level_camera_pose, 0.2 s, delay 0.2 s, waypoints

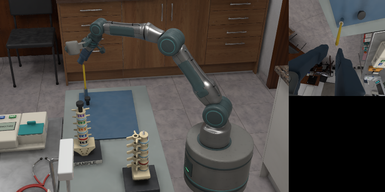R -333 965 1904, -46 86 21, -41 1 -91, 26. Base. Camera 2044, 0 53 85, 100 0 0
R417741726454586521459501409026 B500500500

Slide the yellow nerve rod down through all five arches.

R417749726454586521460501408026 B500499500
